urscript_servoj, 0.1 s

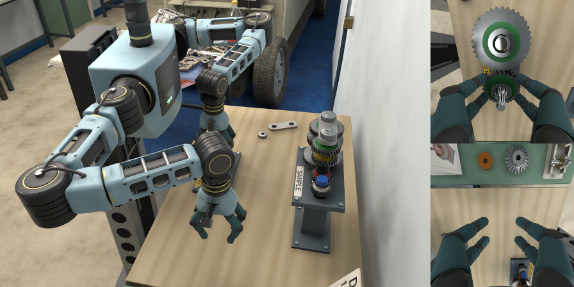R joints 96 100 -93 132 -89 93 34, 319 -385 168, 0 0 -100, -100 5 0, 43, tips 19 -30 131, 19 29 131, -19 30 131, -19 -30 131. L joints 95 10 -98 125 -90 81 112, 242 -36 132, 0 0 -100, 100 -5 0, 42, tips 19 27 130, 19 -31 131, -19 -31 131, -19 28 131. Torso joints 729. Base. Camera 450 -926 828, -18 78 -60, 98 19 -5
servoj([1.6769, 1.7496, -1.6250, 2.2962, -1.5531, 1.6238, 0.5942]) # right
rq_move(157) # right
set_thumb([0.019, -0.030, 0.131]) # right
set_index([0.019, 0.029, 0.131]) # right
set_middle([-0.019, 0.030, 0.131]) # right
set_ring([-0.019, -0.030, 0.131]) # right
servoj([1.6517, 0.1823, -1.7088, 2.1806, -1.5742, 1.4147, 1.9478]) # left
rq_move(159) # left
set_thumb([0.019, 0.027, 0.130]) # left
set_index([0.019, -0.031, 0.131]) # left
set_middle([-0.019, -0.031, 0.131]) # left
set_ring([-0.019, 0.028, 0.131]) # left
set_torso([0.729])
set_base([0.000, 0.000, 0.0000])

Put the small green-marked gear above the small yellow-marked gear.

servoj([1.6770, 1.7486, -1.6247, 2.2949, -1.5525, 1.6244, 0.5940]) # right
set_index([0.019, 0.030, 0.131]) # right
set_ring([-0.019, -0.031, 0.131]) # right
servoj([1.6523, 0.1813, -1.7088, 2.1795, -1.5734, 1.4162, 1.9475]) # left
rq_move(205) # left
set_thumb([0.019, 0.028, 0.130]) # left
set_index([0.019, -0.030, 0.131]) # left
set_middle([-0.019, -0.030, 0.131]) # left
set_ring([-0.019, 0.029, 0.131]) # left
set_base([0.000, 0.000, 0.0002])
